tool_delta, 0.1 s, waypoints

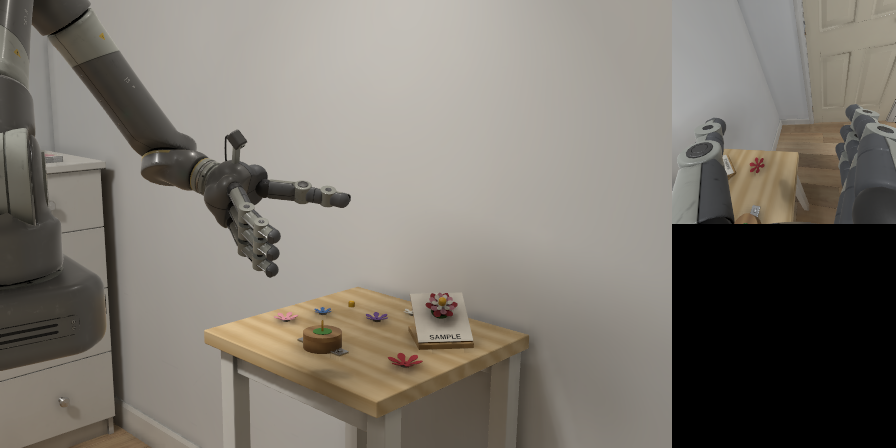R -49 238 1154, 83 29 -48, -56 28 -78, 152, tips 0 -92 176, 30 90 178, 0 90 178, -30 90 178. Base. Camera 500, 0 20 98, 100 0 0

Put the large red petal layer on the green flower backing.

R498498502500500500500i500500500m500500500r500500500 B561500499
